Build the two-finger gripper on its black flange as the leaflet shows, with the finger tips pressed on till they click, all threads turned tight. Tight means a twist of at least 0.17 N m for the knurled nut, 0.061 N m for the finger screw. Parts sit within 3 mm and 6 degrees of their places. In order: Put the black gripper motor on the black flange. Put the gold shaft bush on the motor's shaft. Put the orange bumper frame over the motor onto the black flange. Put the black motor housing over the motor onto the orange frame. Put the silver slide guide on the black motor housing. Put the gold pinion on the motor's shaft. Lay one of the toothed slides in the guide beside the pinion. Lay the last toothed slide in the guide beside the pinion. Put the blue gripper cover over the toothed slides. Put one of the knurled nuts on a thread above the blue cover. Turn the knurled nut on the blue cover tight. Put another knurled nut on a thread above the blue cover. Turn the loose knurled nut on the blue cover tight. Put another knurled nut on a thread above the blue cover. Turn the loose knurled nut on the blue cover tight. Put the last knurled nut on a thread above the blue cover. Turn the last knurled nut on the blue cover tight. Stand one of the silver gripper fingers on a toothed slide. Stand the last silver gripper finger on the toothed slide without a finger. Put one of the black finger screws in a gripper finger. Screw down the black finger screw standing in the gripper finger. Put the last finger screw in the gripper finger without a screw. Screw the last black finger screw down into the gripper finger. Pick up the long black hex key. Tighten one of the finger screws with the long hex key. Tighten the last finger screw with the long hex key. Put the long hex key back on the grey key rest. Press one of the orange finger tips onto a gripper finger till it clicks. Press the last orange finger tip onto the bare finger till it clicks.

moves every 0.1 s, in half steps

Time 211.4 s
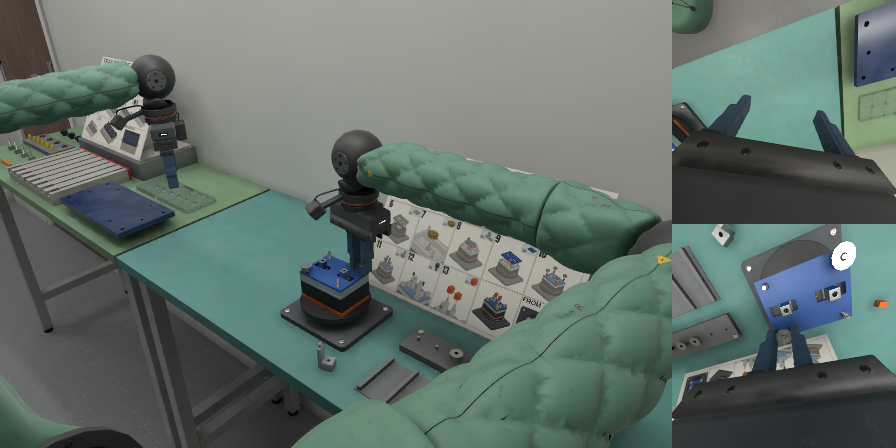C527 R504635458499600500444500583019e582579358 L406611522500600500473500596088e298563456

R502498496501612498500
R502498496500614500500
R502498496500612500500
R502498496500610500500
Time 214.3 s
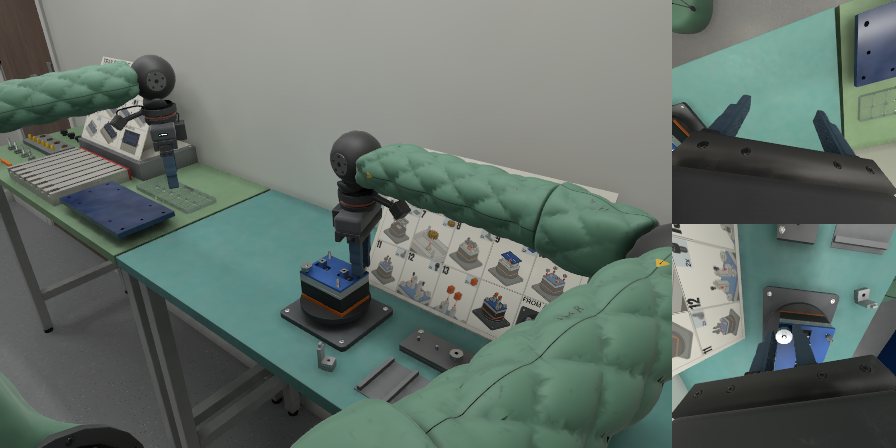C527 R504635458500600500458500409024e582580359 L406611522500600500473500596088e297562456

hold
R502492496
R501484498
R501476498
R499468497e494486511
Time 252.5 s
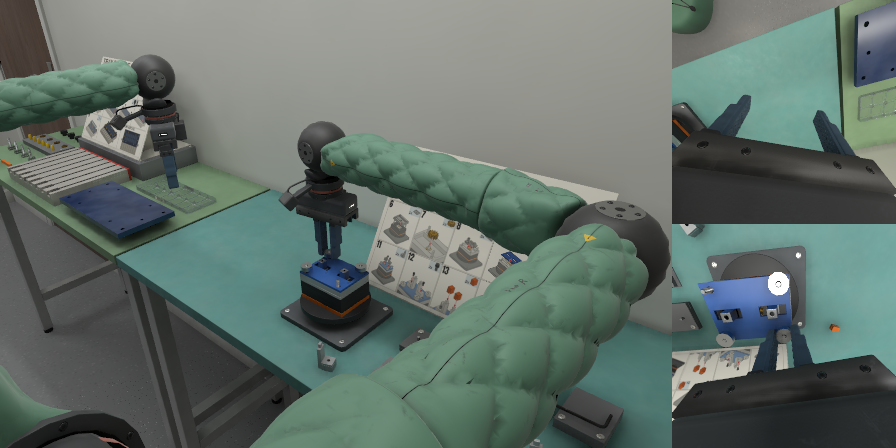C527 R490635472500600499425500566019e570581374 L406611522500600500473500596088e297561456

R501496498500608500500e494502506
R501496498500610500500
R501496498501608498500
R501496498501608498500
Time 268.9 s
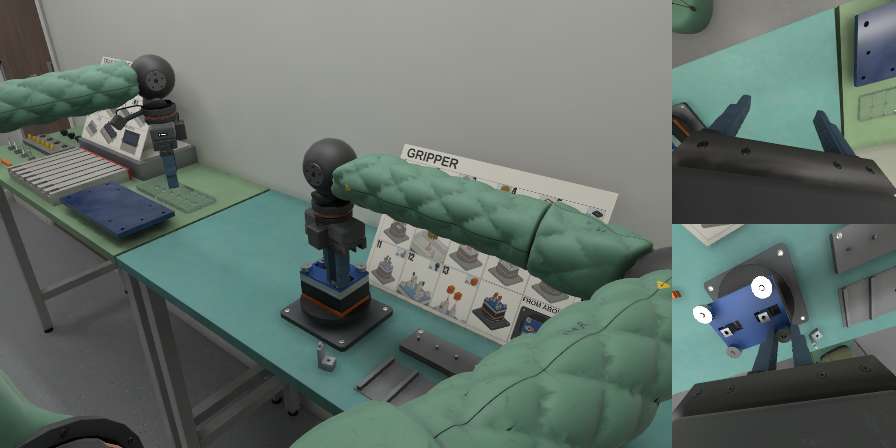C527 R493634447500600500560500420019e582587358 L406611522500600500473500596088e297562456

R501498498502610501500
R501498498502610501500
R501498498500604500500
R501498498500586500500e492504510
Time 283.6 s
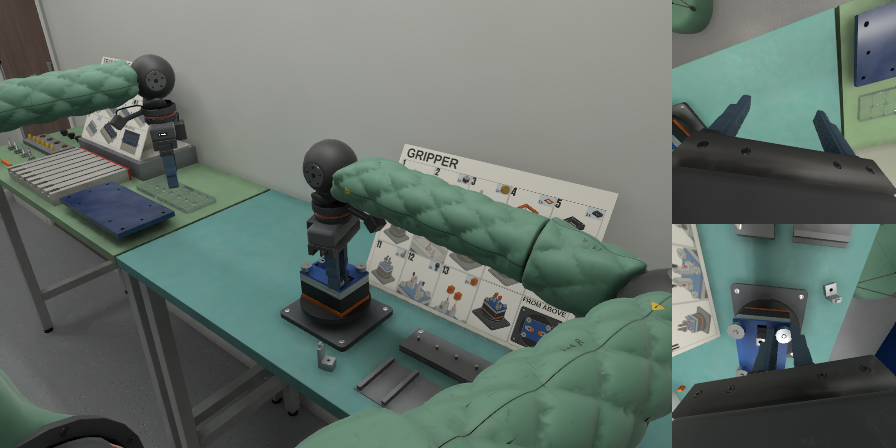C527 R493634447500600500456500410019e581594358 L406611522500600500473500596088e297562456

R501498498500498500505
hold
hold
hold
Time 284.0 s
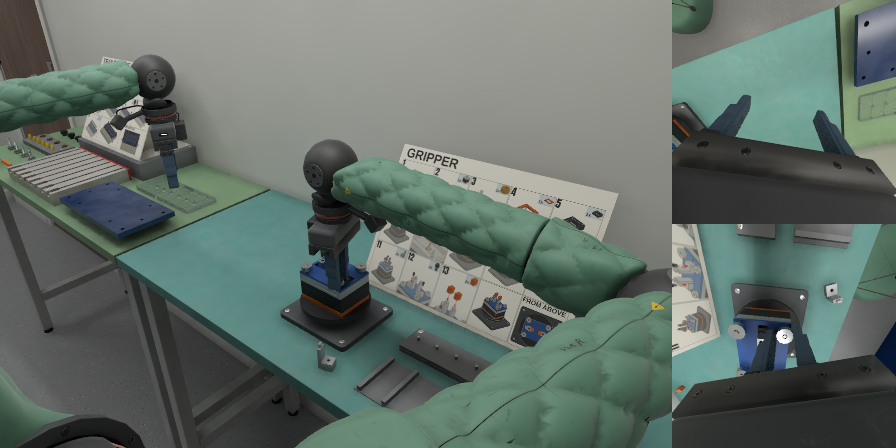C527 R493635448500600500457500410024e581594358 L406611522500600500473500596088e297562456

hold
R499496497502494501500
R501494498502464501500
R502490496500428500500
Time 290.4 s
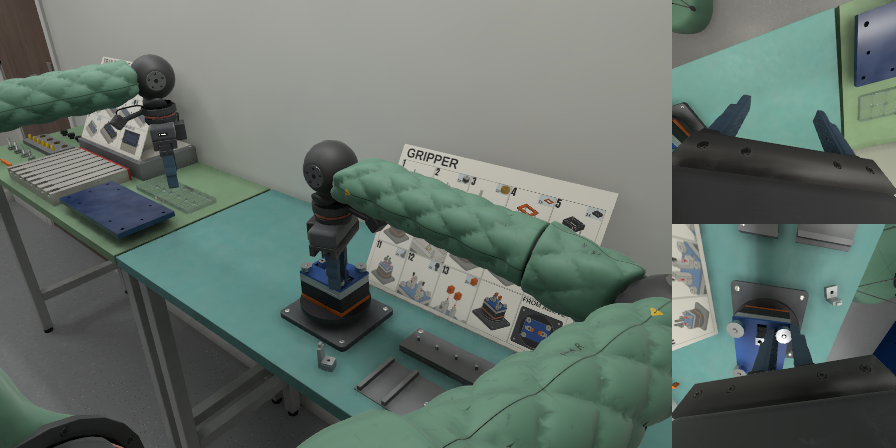C527 R493635447500600500458500409019e581596358 L406611522500600500473500596088e297561456

hold
hold
R501496498500500500510
R501496498500500500505
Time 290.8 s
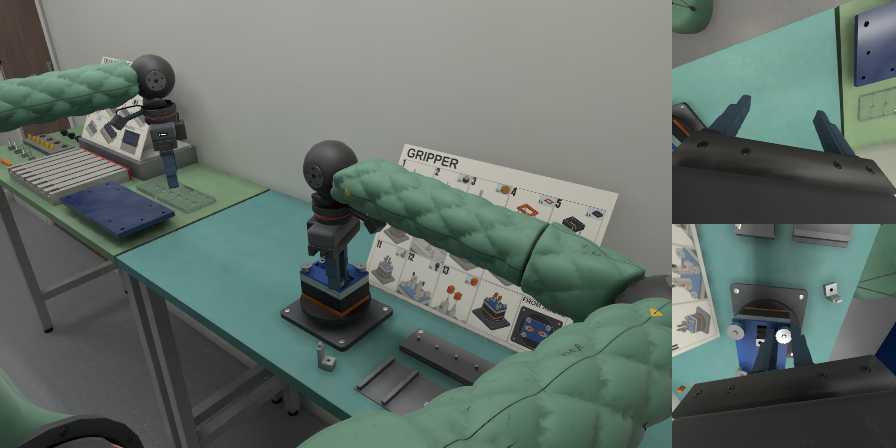C527 R493635447500600500456500410019e581596358 L406611522500600500473500596088e297562456

hold
hold
R500496496500492500500
R500494496500462500500
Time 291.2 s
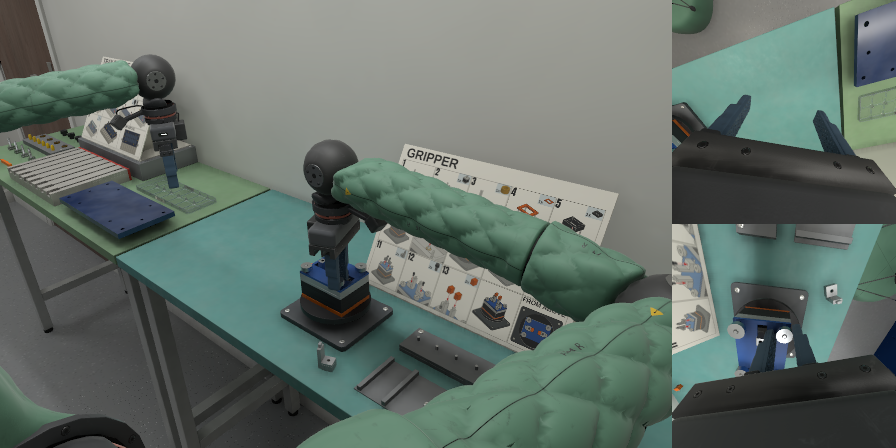C527 R493635447500600500461500408024e581596358 L406611522500600500473500596088e297562456

R499490497500428500500
R501488498502406501500
R501488498502394501500
R502492496500390500500e500484504
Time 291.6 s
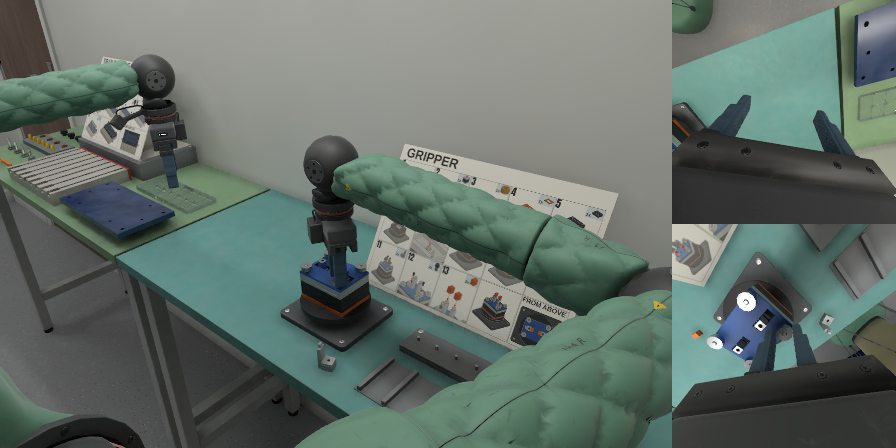C527 R493633448500600500532500405024e581593358 L406611522500600500473500596088e297561456

R499496497501390498500
R499496497500390500500
R500498496500388500500
R502498496500388500500
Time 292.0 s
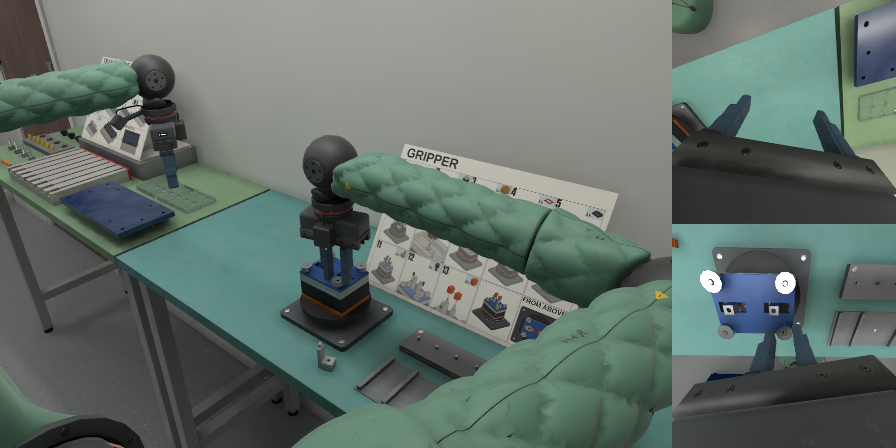C527 R493633447500600500591500459024e582590358 L406611522500600500473500596088e297562456

R502498496500390500500
R501496498500390500500
R499496497500390500500
R499496497500388500500
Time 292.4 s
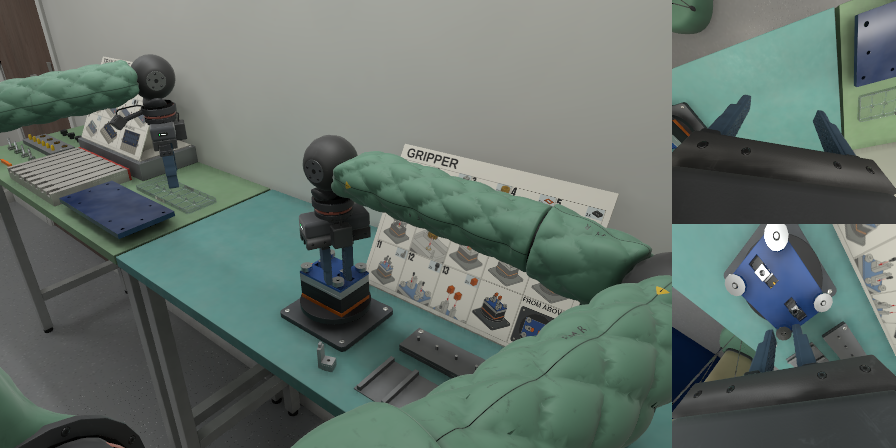C527 R493633447500600500592500539024e582589358 L406611522500600500473500596088e297562456

R501498498500390500500
R501496498500388500500e496490507
R500496496500388500500
R500496496500390500500
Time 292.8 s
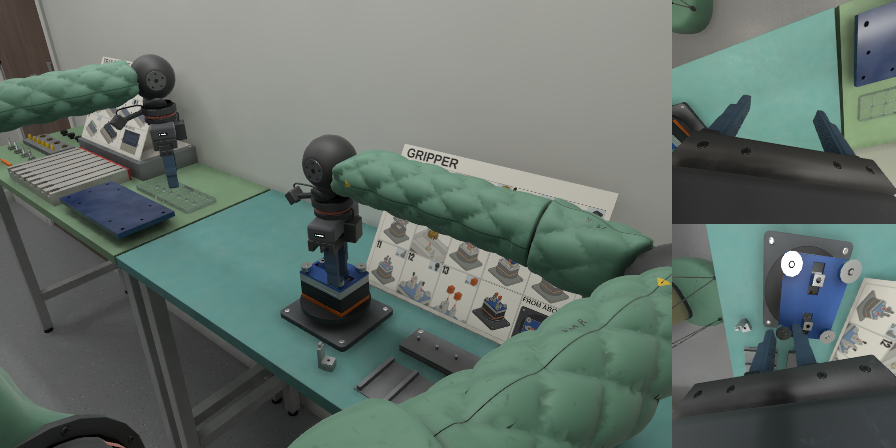C527 R493633447501600500533500594024e582586358 L406611522500600500473500596088e297561456

R502498496499390502500
R501498498499388502500
R501498498500390500500
R499498497500388500500
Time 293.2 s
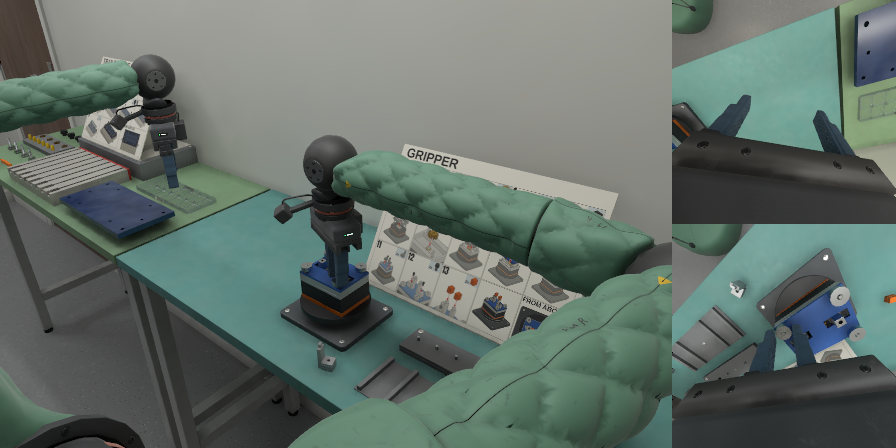C527 R493633448500600500453500588024e582586358 L406611522500600500473500596088e297562456

R499498497500390500500
R502500496500388500500
R502504496500390500500e498500504
R501506498500390500500
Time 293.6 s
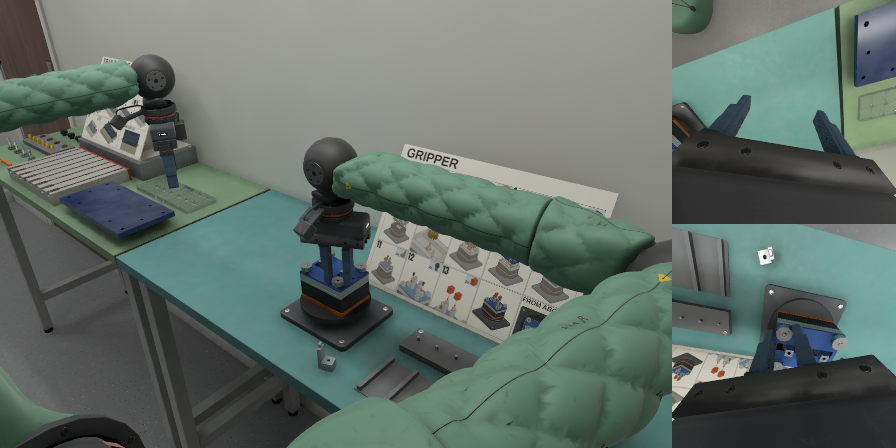C527 R493634447500600500406500534024e582585358 L406611522500600500473500596088e297561456

R499506497500394500500
R499502497500416500500
R502498496500442500476
R502496496500468500500
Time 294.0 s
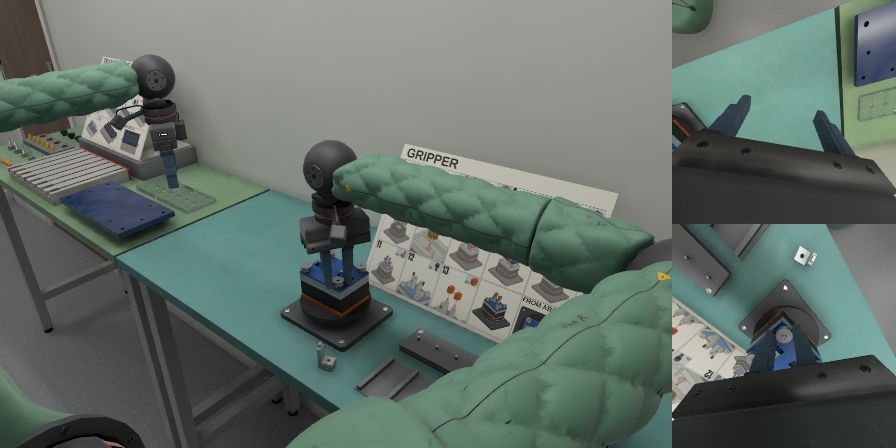C527 R493635447500600500405500468024e582585358 L406611522500600500473500596088e297561456

hold
hold
hold
hold
R501496498500536500500
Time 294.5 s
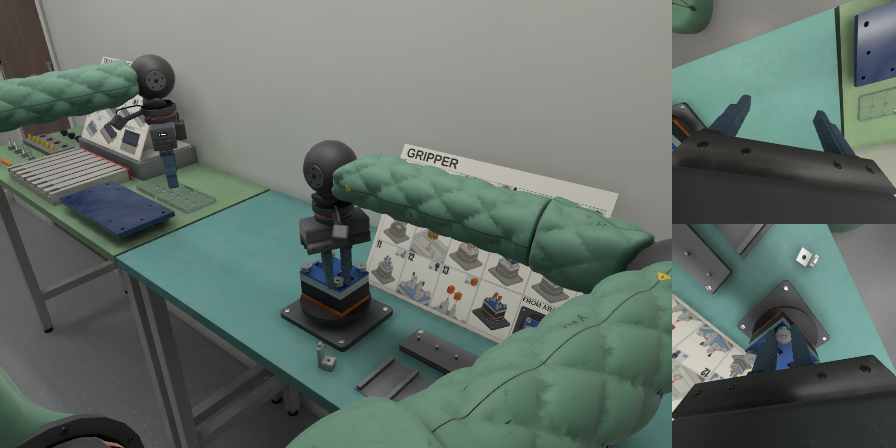C527 R493635447500600500406500467019e582585358 L406611522500600500473500596088e297561456

R501496498500576500500
R501496498500596500500e497506505
R501496498500608500500
R501496498501612498500
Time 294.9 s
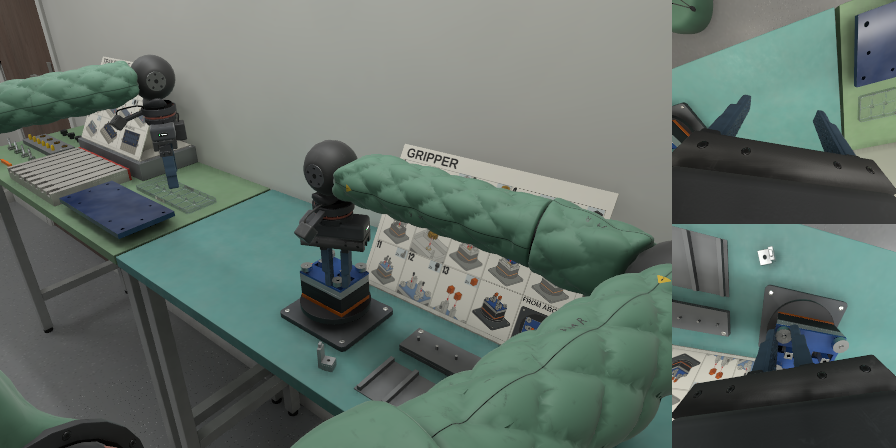C527 R493635447500600499409500542019e582585358 L406611522500600500473500596088e297562456

R501496498501610498500
R501496498502614501500
R501496498502612501500
R501496498500614500500
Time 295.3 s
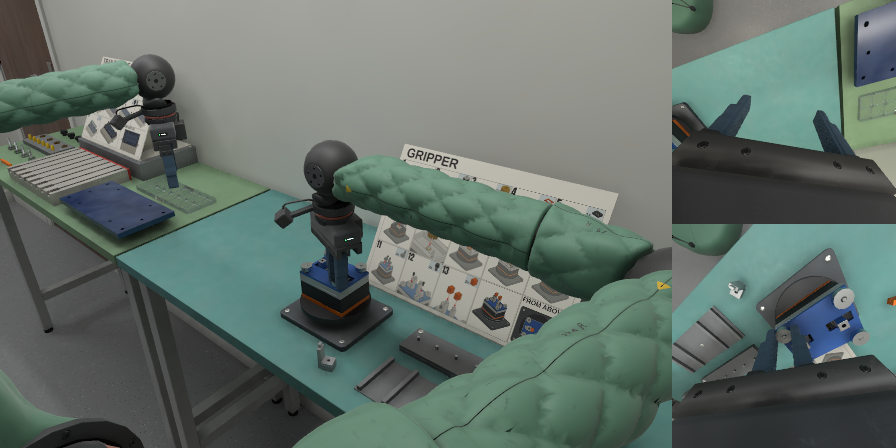C527 R493635447500600500470500596019e582587358 L406611522500600500473500596088e297562456

R501496498500610500500
R501496498501610498500
R501496498501612498500e493506508
R501496498502612501500
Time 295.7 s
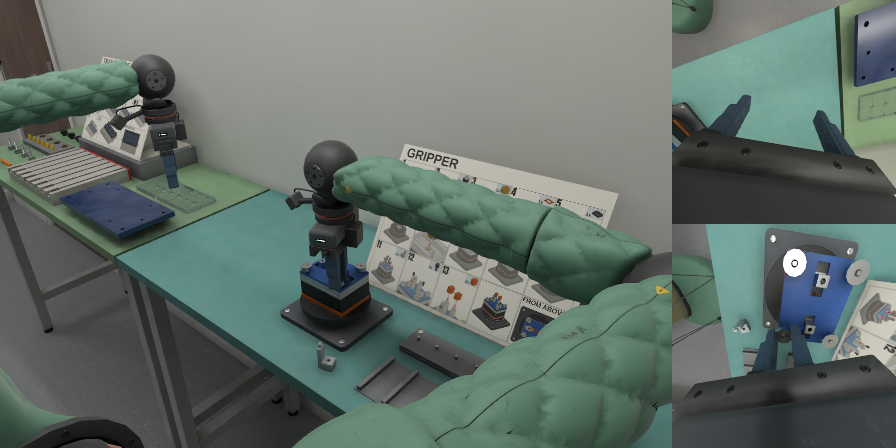C527 R493635447500600500551500586019e582589358 L406611522500600500473500596088e297562456

R501496498502614501500
R501496498501610498500
R501496498500614500500
R501496498500612500500
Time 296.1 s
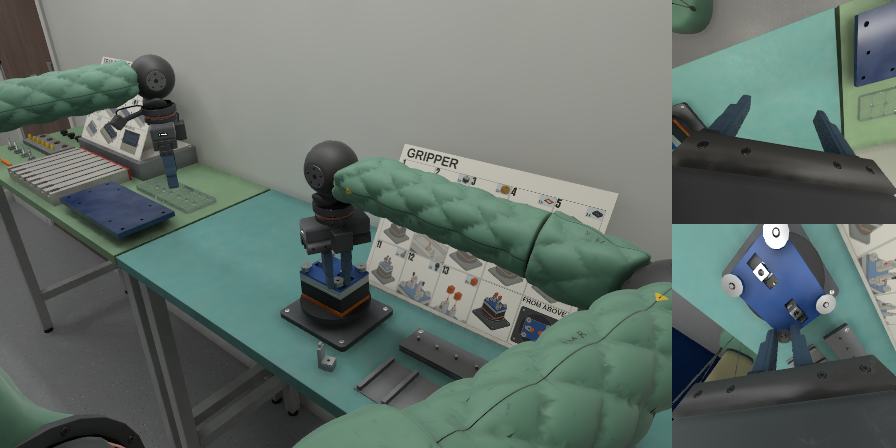C527 R493635447500600500598500520019e582591358 L406611522500600500473500596088e297561456

R501496498500610500500
R501496498503612499500e493508508
R501496498501612498500
R501496498500612500500
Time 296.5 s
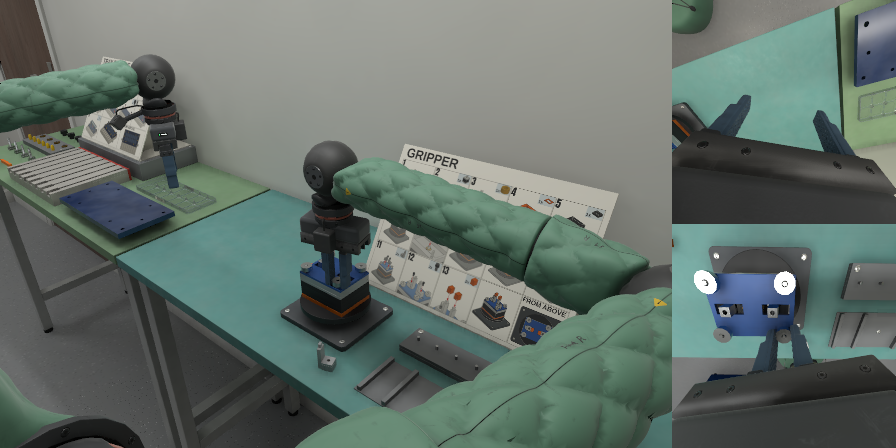C527 R493635447500600500581500441019e582593358 L406611522500600500473500596088e297562456

R501496498500606500500
R501496498500586500500
R501496498500562500500
R501496498502534501500
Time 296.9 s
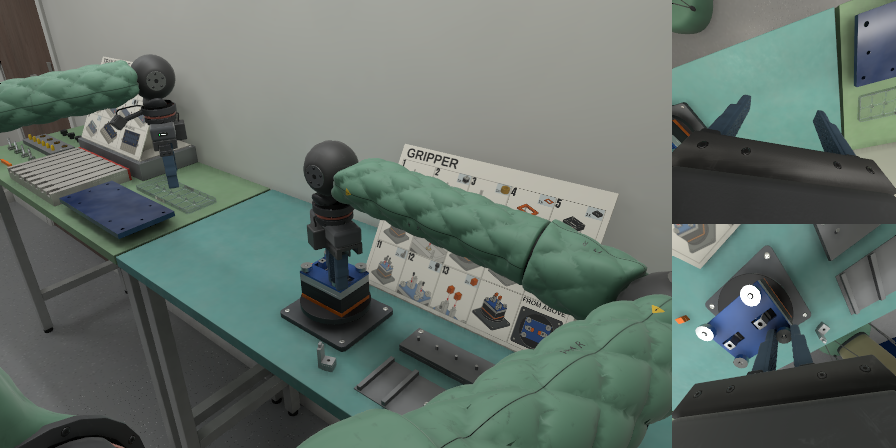C527 R493635447500600500538500407020e581595358 L406611522500600500473500596088e297562456

hold
R501496498501506498500
hold
R499496497500502500500
hold
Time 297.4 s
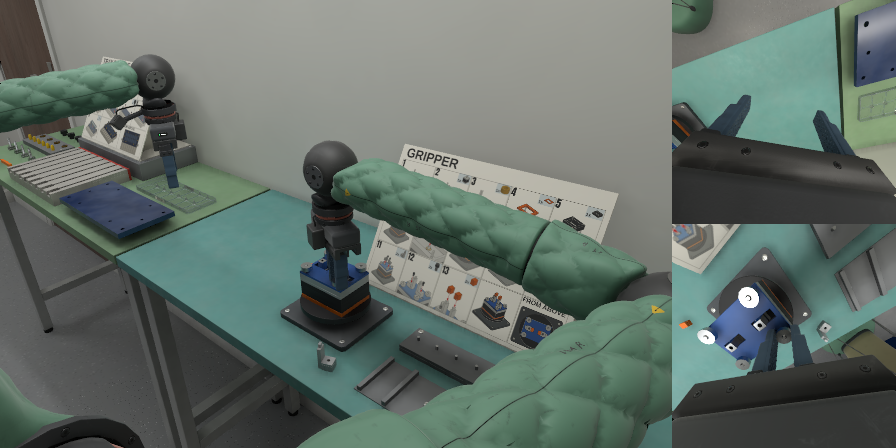C527 R493635447501600500536500407020e581595358 L406611522500600500473500596088e297562456

hold
R499496497500524500500
R499496497500546500500
R501496498502554501500
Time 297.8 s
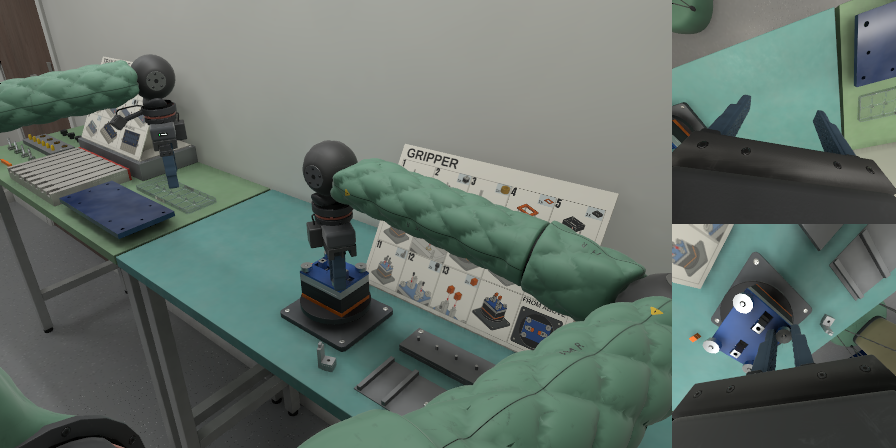C527 R493635447501600500520500402021e581595358 L406611522500600500473500596088e297562456

R501498498502550501500
R501498498500532500500
hold
hold
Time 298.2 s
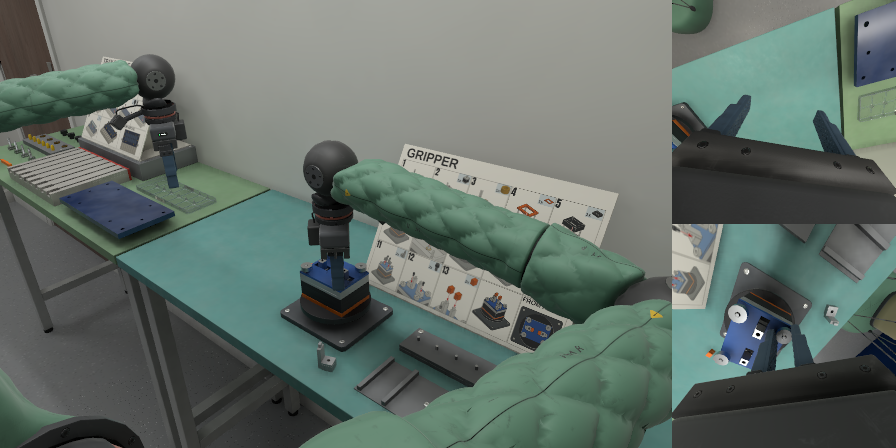C527 R493635447501600500497500400021e581596358 L406611522500600500473500596088e297562456

R499498497502502501510
R499498497502502501504
R499496497500500500500
R501490498
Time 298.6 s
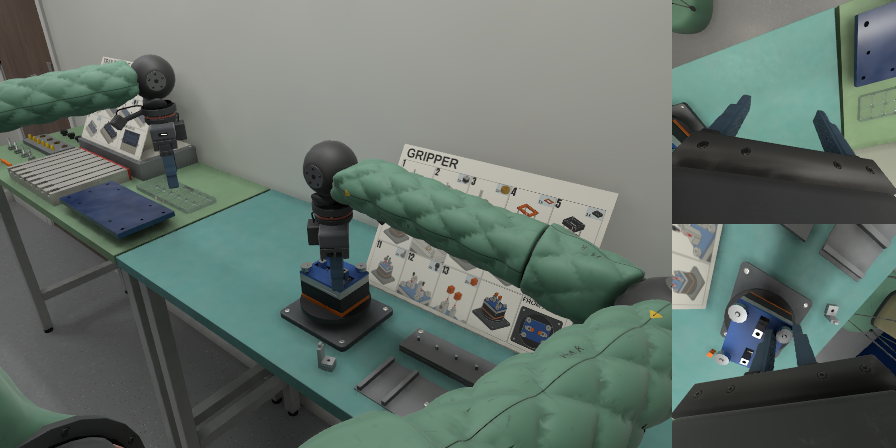C527 R493635448501600500496500400025e581597358 L406611522500600500473500596088e297562456

R500482496500498500500
R498478492500492500500
R496476486500484500500
R493478480500472500500
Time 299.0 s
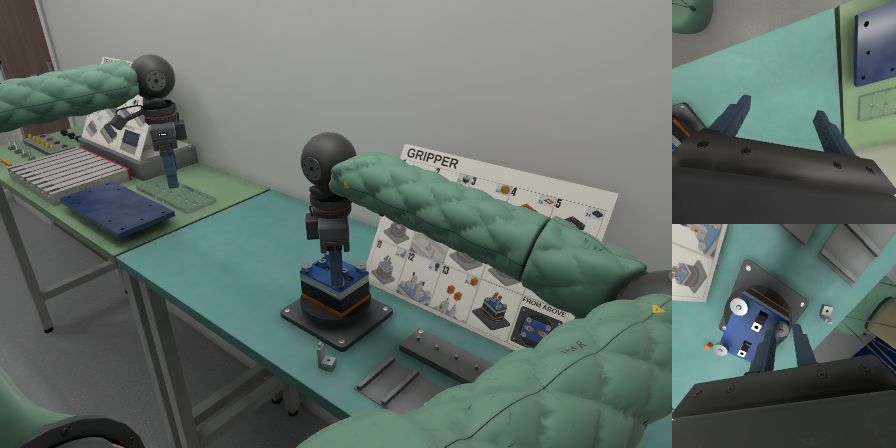C527 R493631446501600500502500400025e581595358 L406611522500600500473500596088e297562456

R489484471500458500500
R486496460500444500500e507496492
R483504452500432500500e509500487
R482510446499422502500e507506488
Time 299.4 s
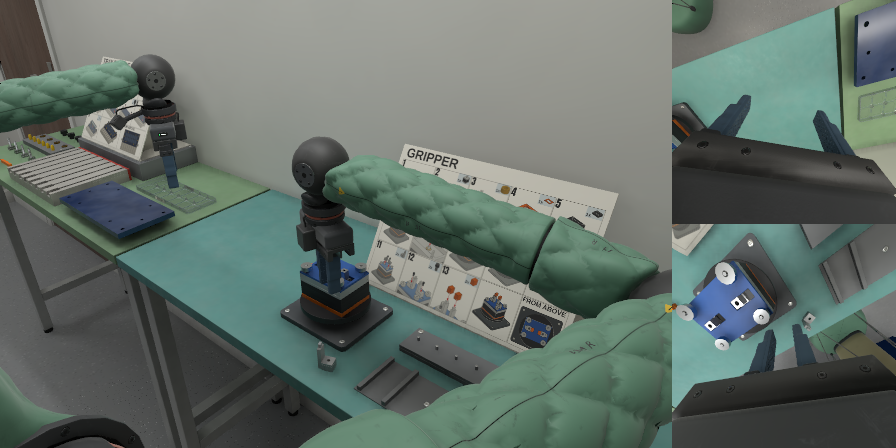C527 R489631437501600500548500412025e583593356 L406611522500600500473500596088e297562456

R479516443499418502500
R482520449500426500500
R485522457500438500500
R487526465500450500500
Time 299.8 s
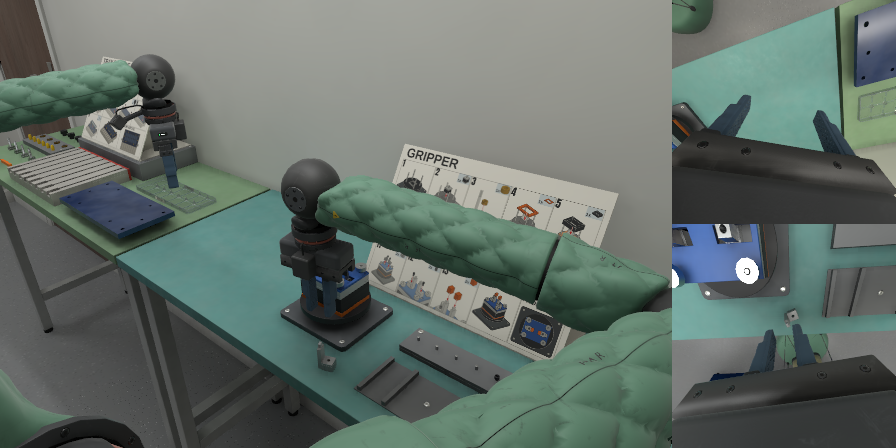C527 R486636428500600500585500448025e585595352 L406611522500600500473500596088e297562456

R489528474500464500500
R494526483500478500500
R499524490
R500518496499498502500
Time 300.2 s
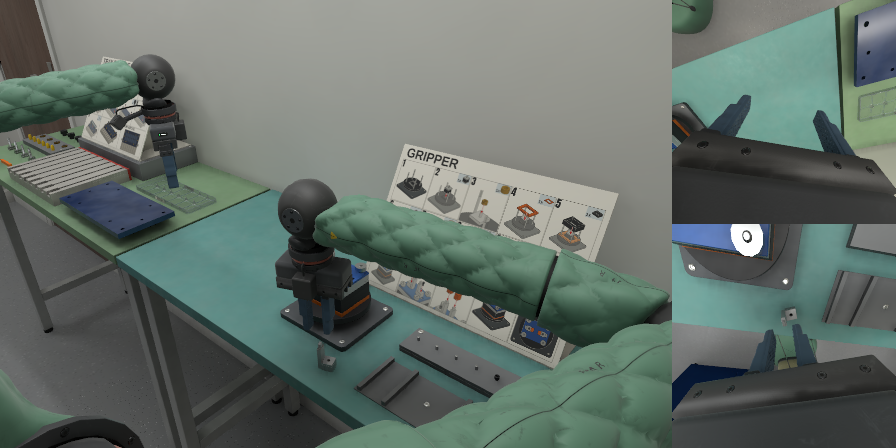C527 R484642425500600500592500461025e585598350 L406611522500600500473500596088e297562456

R501512498
hold
hold
hold
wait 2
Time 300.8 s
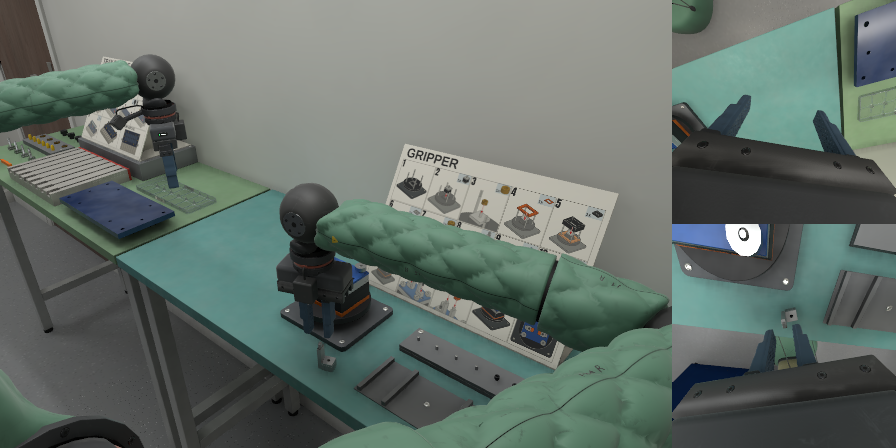C527 R484643425500600500592500461025e585599350 L406611522500600500473500596088e297562456

hold
R499516497
R499534497
R500540496
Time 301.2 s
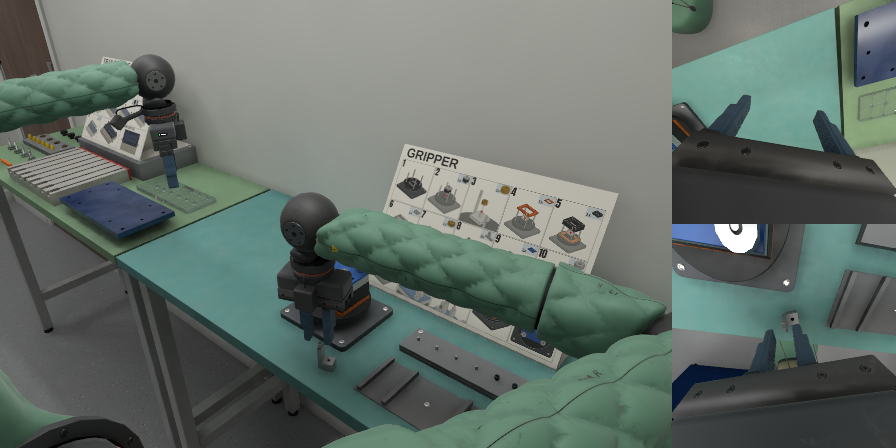C527 R484648425500600500592500460025e585601350 L406611522500600500473500596088e297562456

R502540496
R502534496
R499528497
R499516497
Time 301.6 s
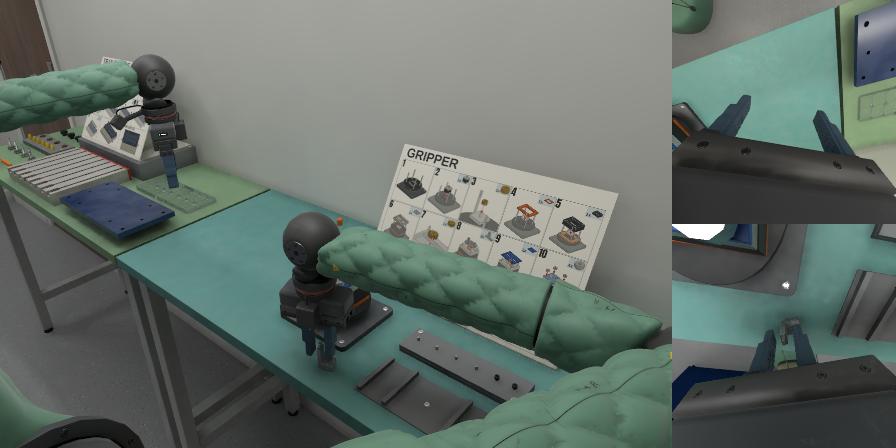C527 R484655425500600500592500460025e585606349 L406611522500600500473500596088e297562456

hold
hold
R501496498501498498475
hold
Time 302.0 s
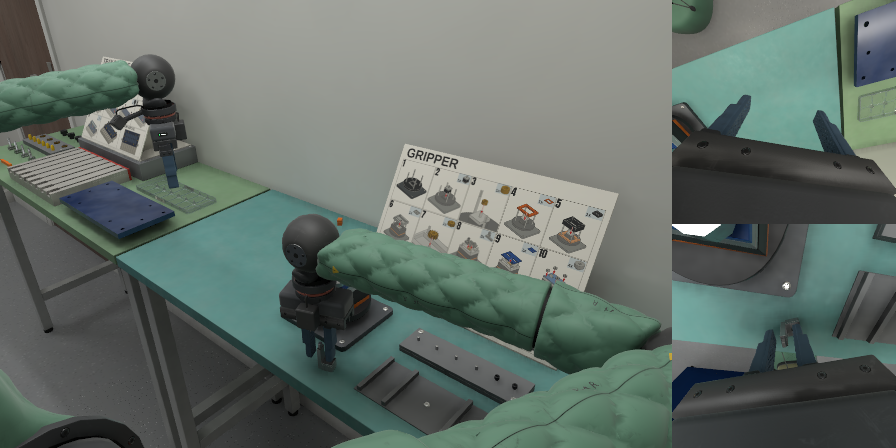C527 R484656425500600500592500461025e585606349 L406611522500600500473500596088e297562456

R499498497500500500500
hold
hold
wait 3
R502488496
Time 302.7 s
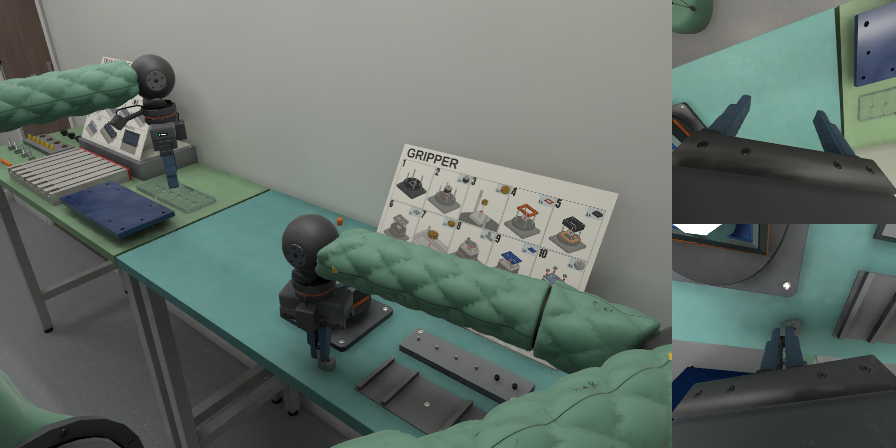C527 R484656425500600500592500461006e585606349 L406611522500600500473500596088e297562456

R502474496
R499458497e499478511
R500448500e500472512
R503434506500502500500
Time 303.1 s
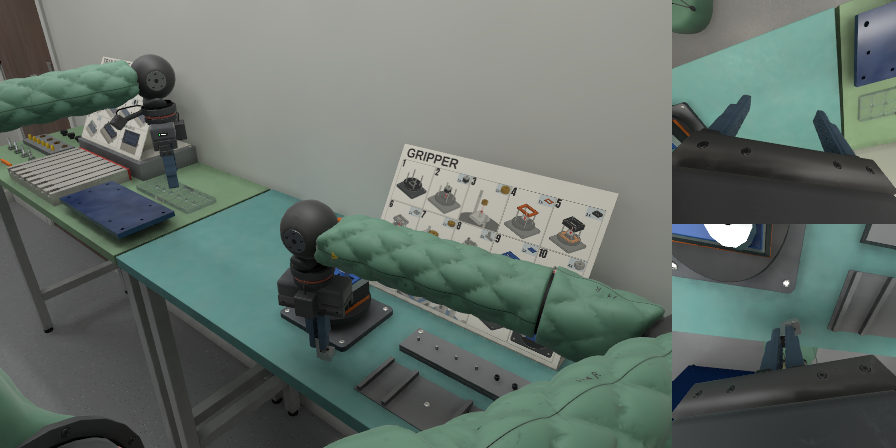C527 R484648425500600500592500461006e585601350 L406611522500600500473500596088e297562456

R506426515500506500500
R510422528500512500500
R513424543500516500500
R518426562500522500500
